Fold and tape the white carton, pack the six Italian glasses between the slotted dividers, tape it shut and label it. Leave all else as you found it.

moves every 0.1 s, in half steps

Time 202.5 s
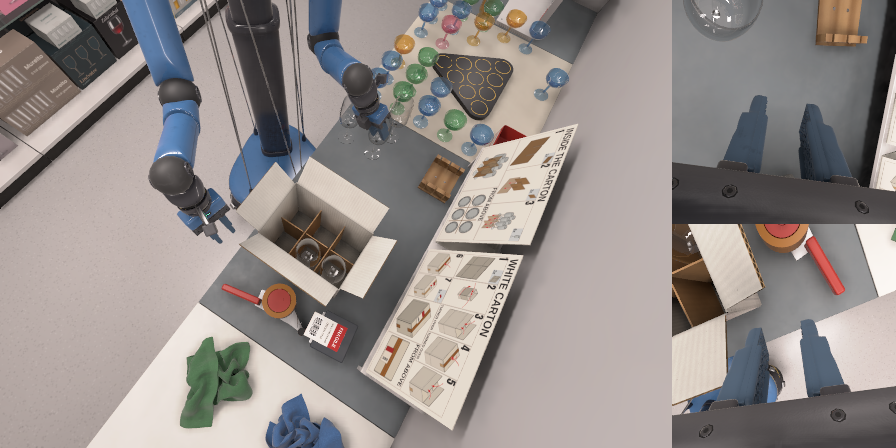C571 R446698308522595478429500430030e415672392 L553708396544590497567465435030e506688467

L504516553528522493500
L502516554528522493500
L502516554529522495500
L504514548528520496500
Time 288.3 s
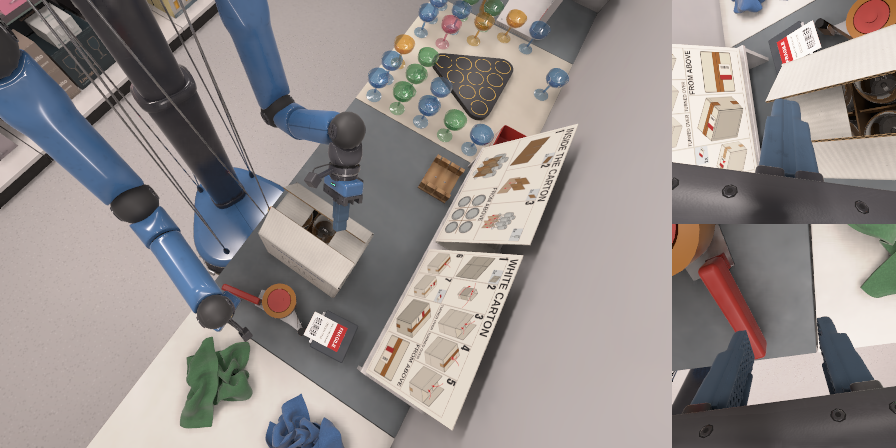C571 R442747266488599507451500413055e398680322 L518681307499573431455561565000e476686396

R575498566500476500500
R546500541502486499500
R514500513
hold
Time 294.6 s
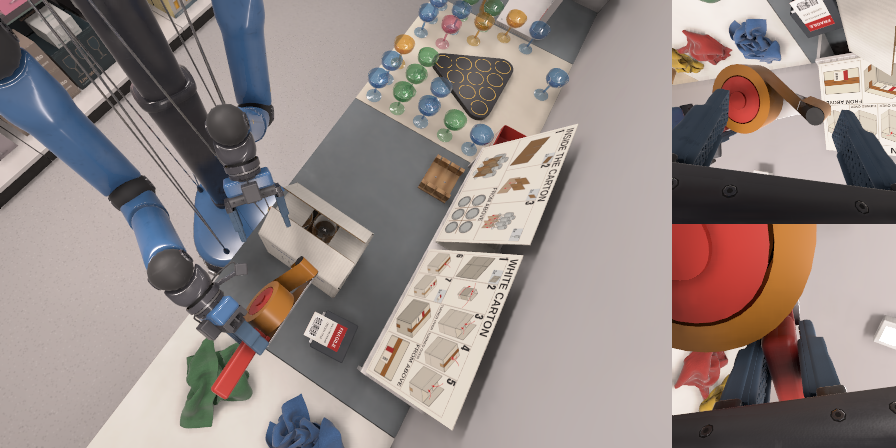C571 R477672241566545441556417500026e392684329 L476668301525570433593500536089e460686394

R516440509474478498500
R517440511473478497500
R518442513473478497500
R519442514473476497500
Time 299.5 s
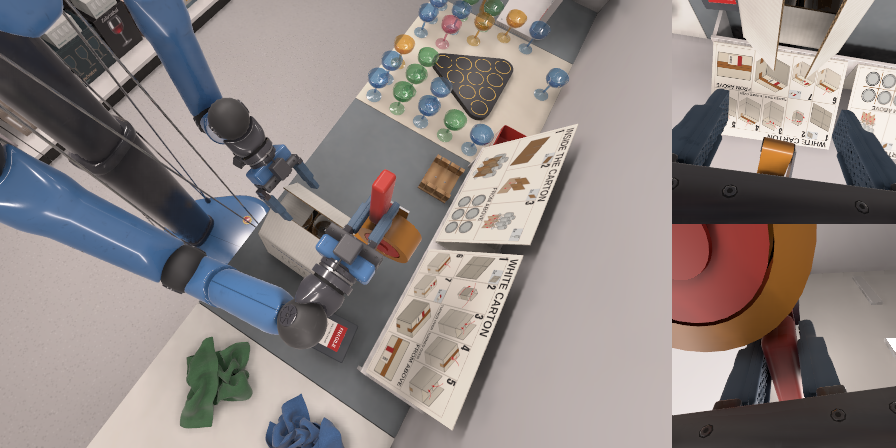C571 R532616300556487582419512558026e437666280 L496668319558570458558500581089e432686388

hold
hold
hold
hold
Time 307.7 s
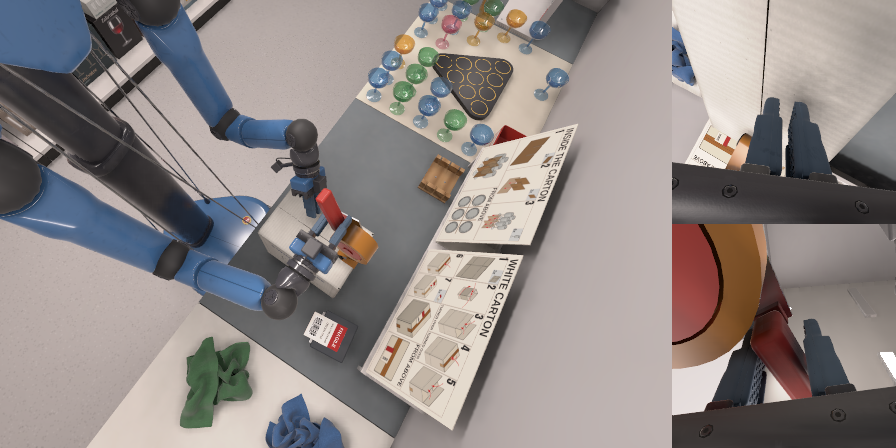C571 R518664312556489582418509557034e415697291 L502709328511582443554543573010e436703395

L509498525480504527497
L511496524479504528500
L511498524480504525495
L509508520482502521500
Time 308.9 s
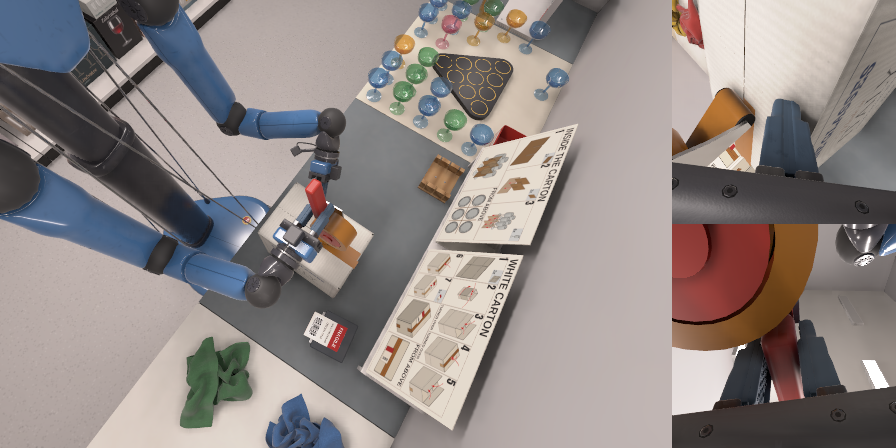C571 R507664319555490583420520556027e406701295 L505714336487566426540572557000e441702399

R494510506
hold
hold
R483510514495500496500
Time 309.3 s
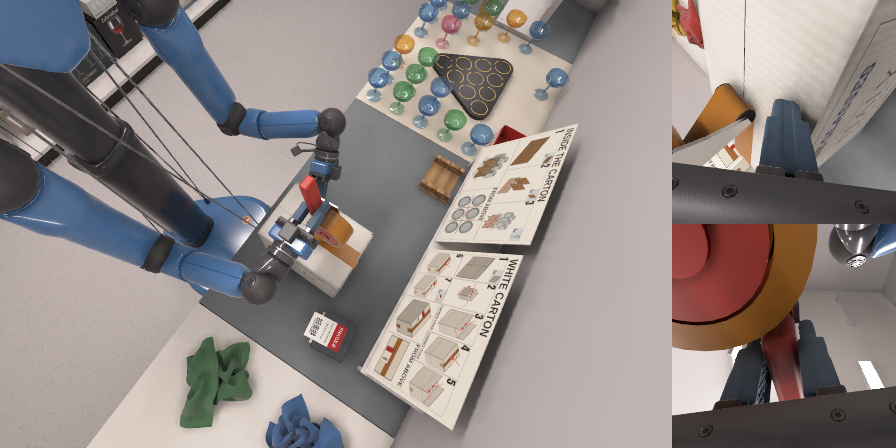C571 R506664320555490583420521556026e405701296 L505714336487566426540572557000e441702399

R462512530491500489500
R454514537491500487500
R453516535491500487500
R453518535491500487500
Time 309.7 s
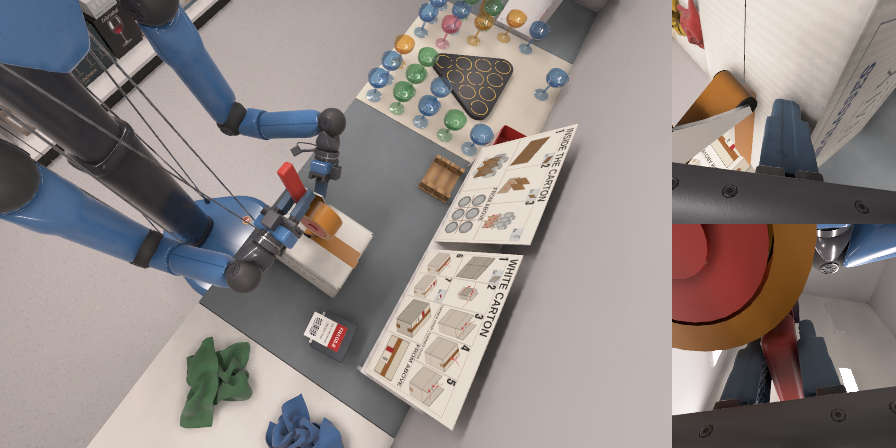C571 R496665327554490584423535554026e395704300 L505714336487566426540572557000e441702399

R453518535491498487500
R453518535491498489500
R453518535491500489500
R455520534491500487500
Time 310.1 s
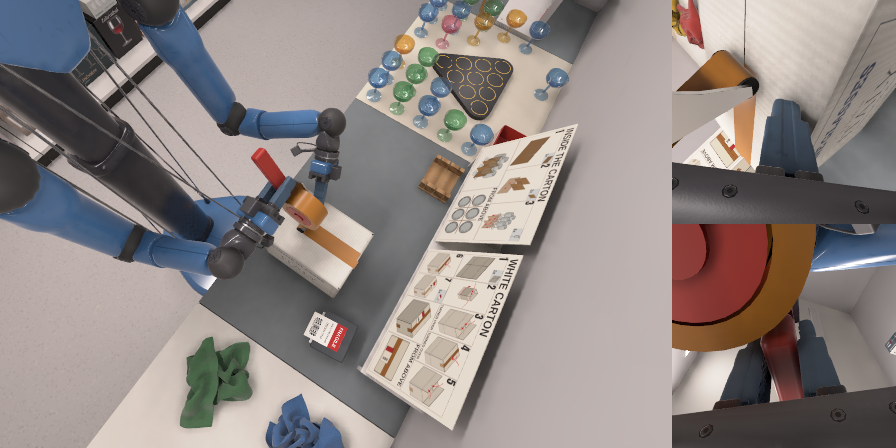C571 R485667335553491585428549550026e383705304 L505714336487566426540572557000e441702399

R455522534491500487500
R455524534489500488500
R454526532489500488500
R454526532490500485500
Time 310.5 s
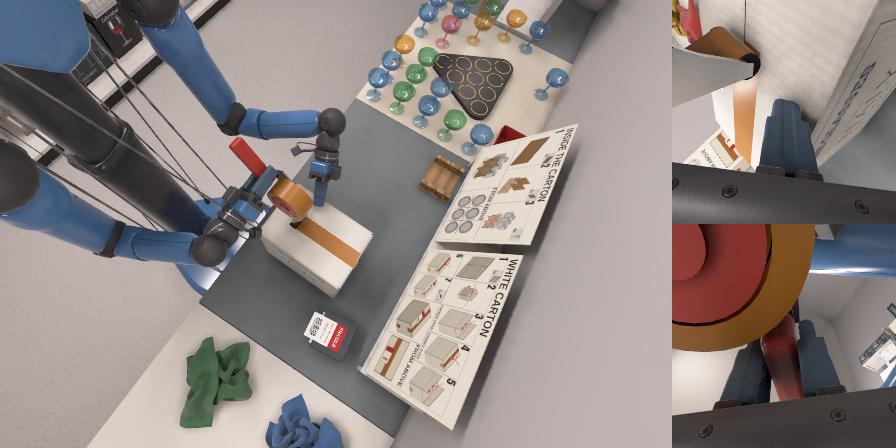C571 R474670343552492585436563545027e371704306 L505714336487566426540572557000e441702399

R455526534490498485500
R457524533491498487500
R453526535490500485500
R444530540486500483500
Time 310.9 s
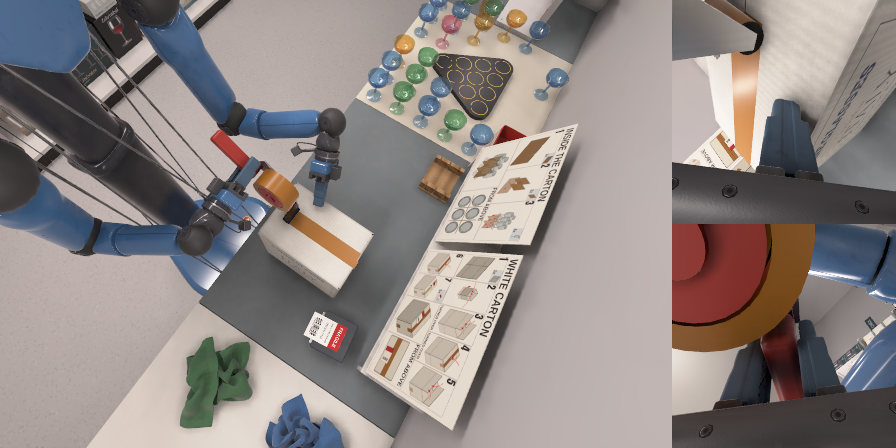C571 R463675350550493586446575538027e357702306 L505714336487566426540572557000e441702399

R436532545485500481500
R446524539490500485500
R459512529493500492500
R469506522497500495500
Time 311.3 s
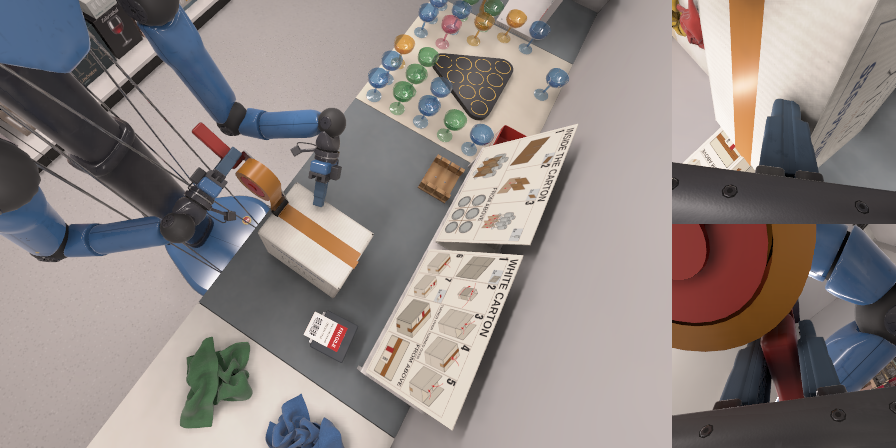C571 R450680359550495587456584530026e343696301 L505714336487566426540572557000e441702399

R472506520497500495500
R477514517495498496500
R483522514494498494500
R494524506
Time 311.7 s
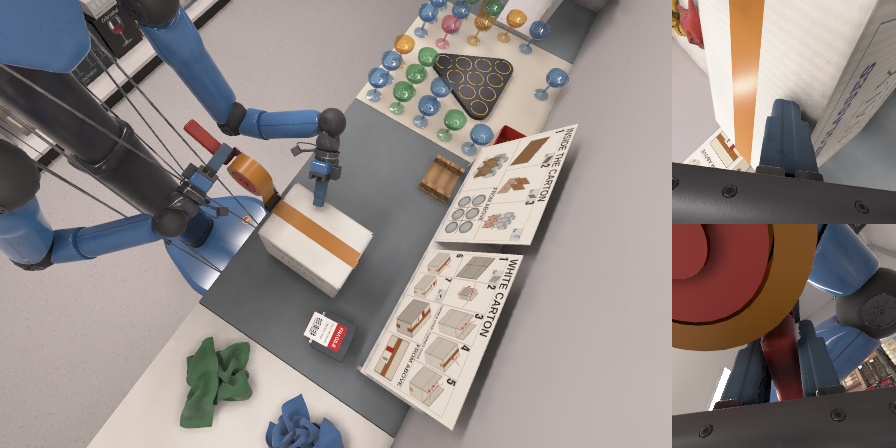C571 R445683363549496587459587528026e338694295 L505714336487566426540572557000e441702399

R504520498
R512518493
R518516490
R518526490499502498500
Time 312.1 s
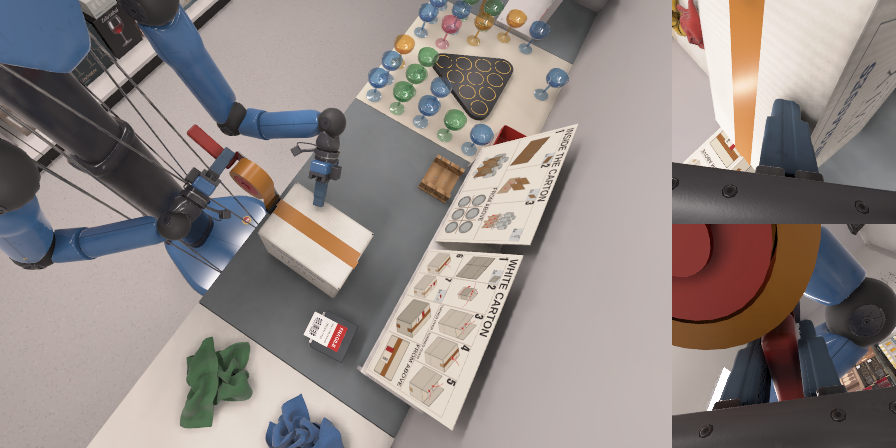C571 R446688362549495587458586528027e339694297 L505714336487566426540572557000e441702399

R516534491499502498500
R512538493500500500500
R512534493501500502500
R518508490508502510500
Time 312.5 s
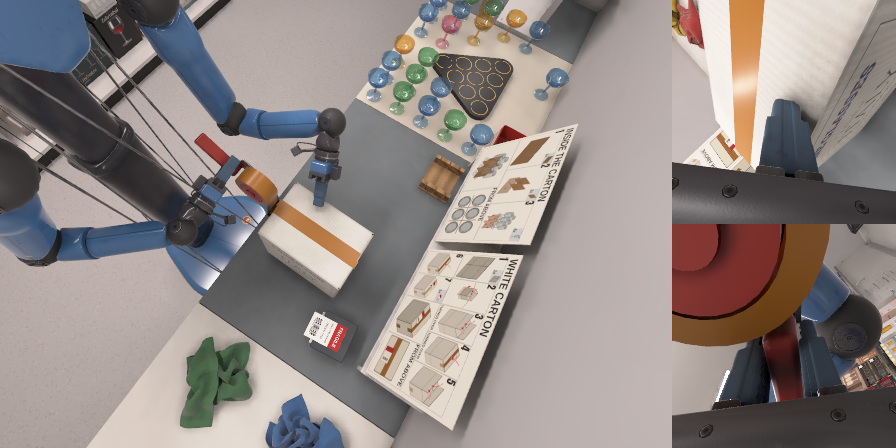C571 R448696361549495587455584530028e340695298 L505714336487566426540572557000e441702399

R522480486512502518500
R503472485512500518500
R481476486509500513500
R460484490506500506500
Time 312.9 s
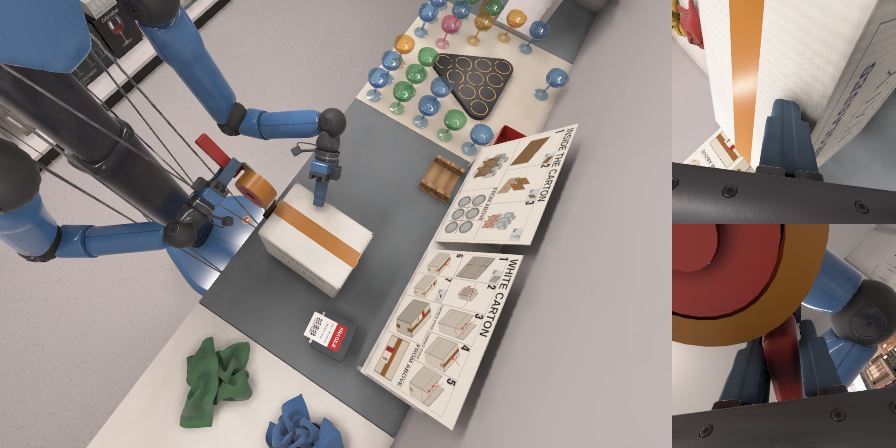C571 R448691358551494586445574538028e338694301 L505714336487566426540572557000e441702399

R450490493
R446492493
R446492493
R447494495
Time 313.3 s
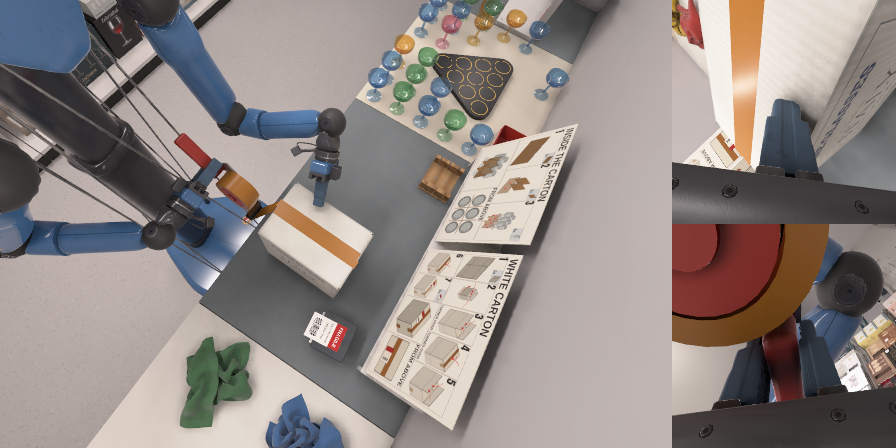C571 R435689356551494586444574538028e326686302 L505714336487566426540572557000e441702399

R447494495
R446492493
R460496494
R481498499
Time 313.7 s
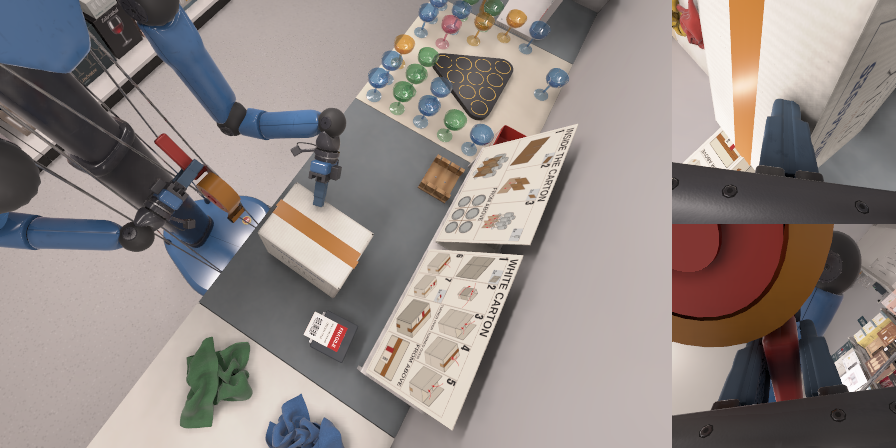C571 R424689354551494586444573539029e316677305 L505714336487566426540572557000e441702399

hold
hold
L508472493503496501500
L520438482504492503500
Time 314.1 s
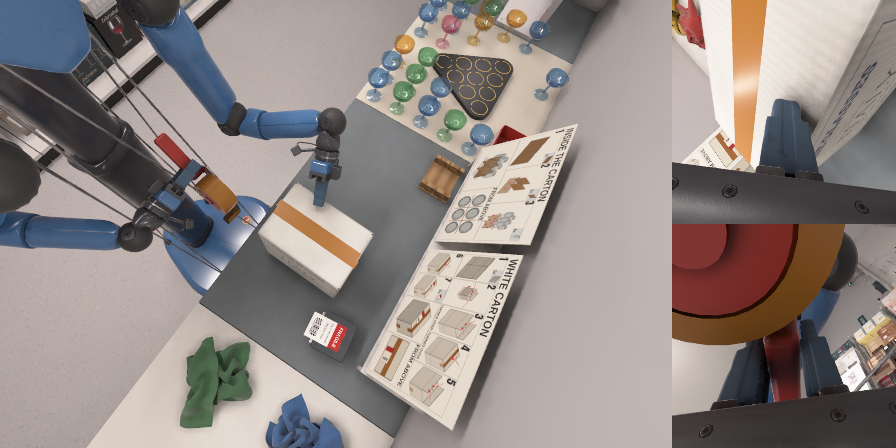C571 R424689354551494586444573539029e316677305 L506712335487566426539572558000e442702399

L542440465506482506500
R496494502 L562464450509474511500
L568480442508470514500
L569488439508468514500
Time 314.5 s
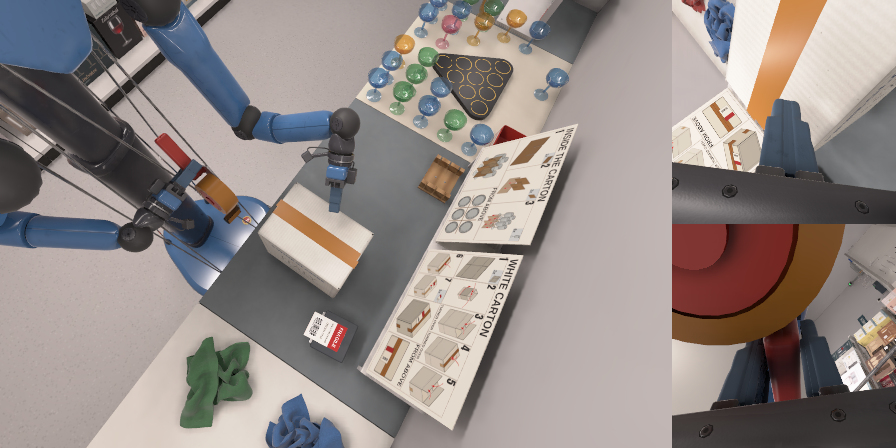C571 R424689354551494586444573539029e316677306 L518702326494569428522571567000e454697392

L567496440508468514500
L565500439509468513500
L560506439509470513500
L558510440509470513500
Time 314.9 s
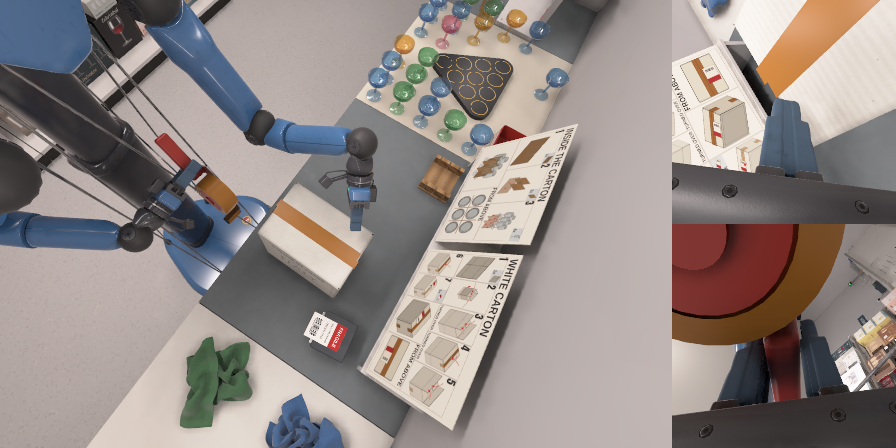C571 R424689354551494586444573539029e316677306 L532703313502574432498568574000e464691384

L555512442511468512500
L551516442511468512500
L547518444513468511500
L543520449513470511500
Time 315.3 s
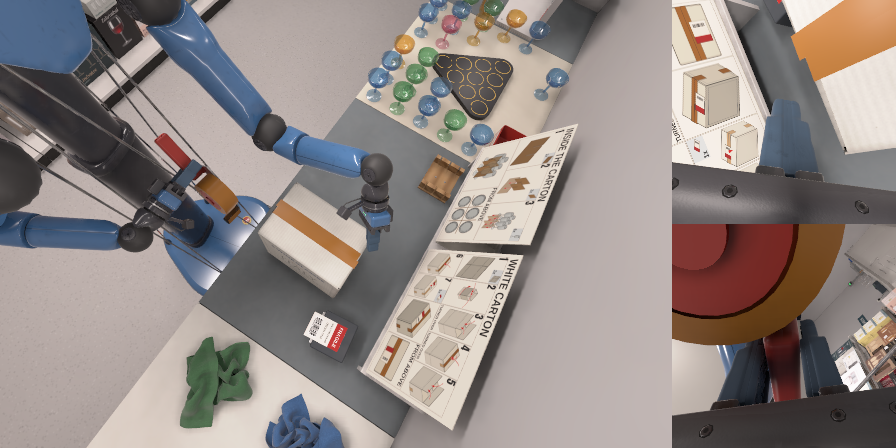C571 R424689354551494586444573539029e316677306 L544707300509580441474559576000e472682374

L538520454512470509500
L536522457514468508500
L531520460515468510500
L526516465515470510500
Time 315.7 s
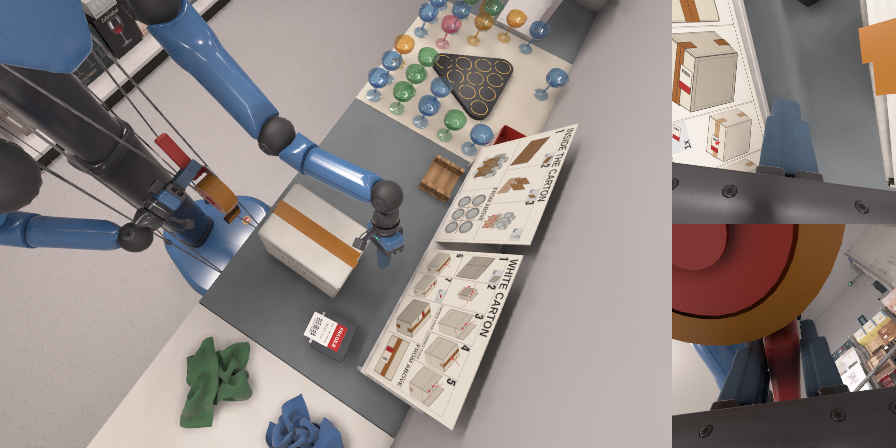C571 R424689354551494586444573539029e316677306 L552712291514586452452548573000e478671364

L523514471514470508500
L518510474512468509500
L514506481511468508500
L510502485510470506500
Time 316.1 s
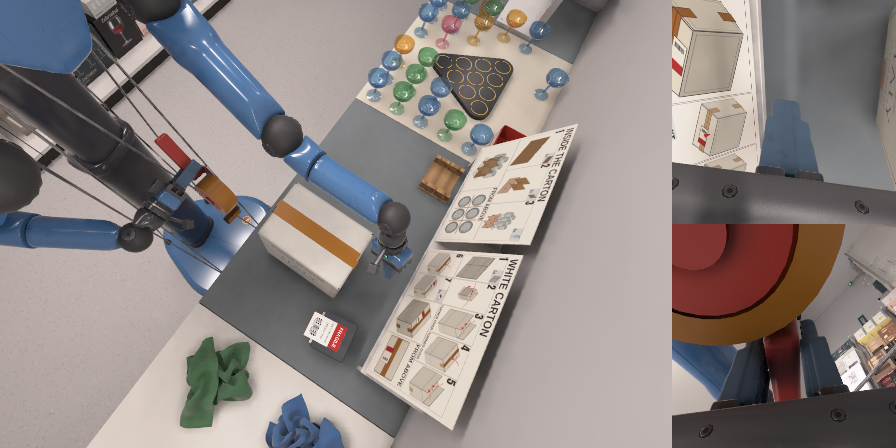C571 R424689354551494586444573539029e316677306 L556715285517592464433538564000e483658356

L505500493507482505500
L503498496503494501500
hold
hold
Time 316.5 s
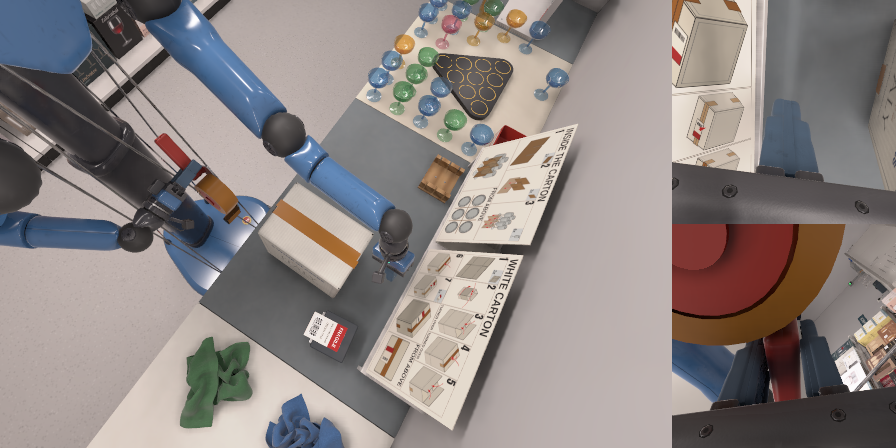C571 R424689354551494586444573539029e316677306 L557715284517593468427534559000e484653353

R520458507512492493500 L491506512498512505500
R543420508527484492500 L482510526493522513500
R557406503532482492500 L492502539486518517500
R560406497531482494500 L507488546483510519500
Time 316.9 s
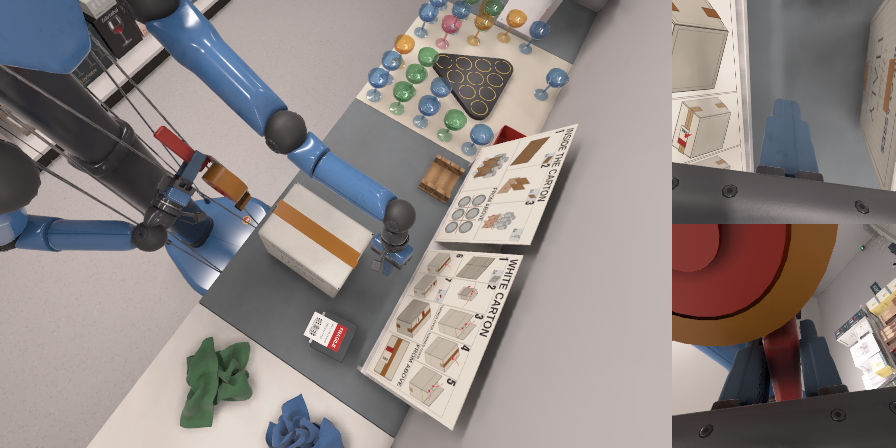C571 R431675355543477588442568546028e327687305 L554716289506592461431532565000e486656358

R563408490528480496500 L527468545484496516500
R563412481525480495500 L539452538489480513500
R568422470519484497500 L543446529492472511500
R574434459513486499500 L544444522496470509500
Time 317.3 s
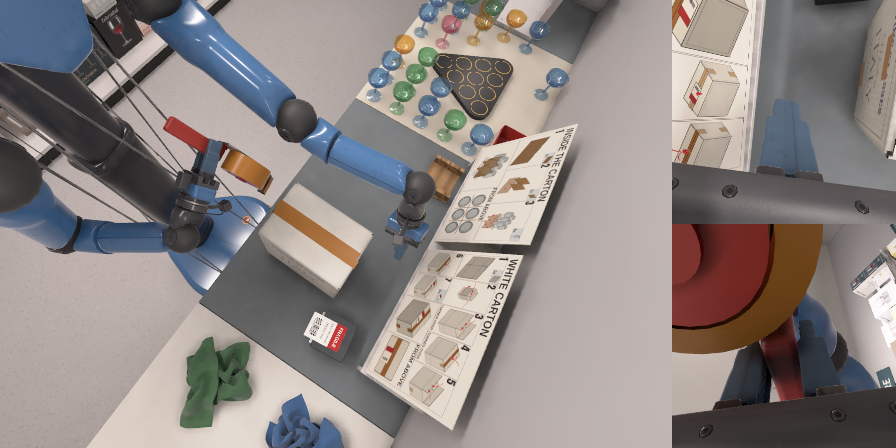C571 R446656351529461587436560549027e352700307 L562707298502588453421530553000e491654365

R580448454508490502500 L543444515498470508500
R586462448505494504500 L540448515499472507500
R588472445501498506500 L524468510500482504500
R588480445499502507500 L506488503
